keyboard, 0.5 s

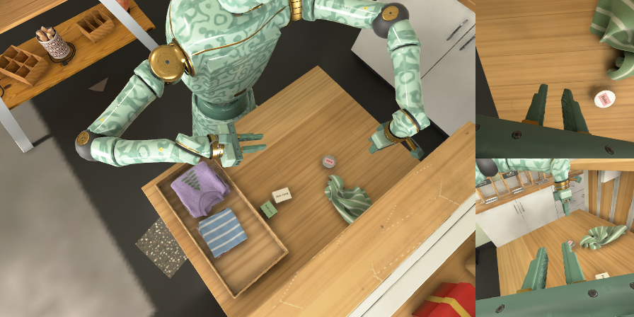R 58 736 320, 92 31 23, 24 0 -97, 22. L 468 890 362, 1 100 0, -93 1 -36, 22. Base. Camera 1011, -1 94 34, 100 1 0

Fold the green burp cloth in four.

B 1 30 -1.2
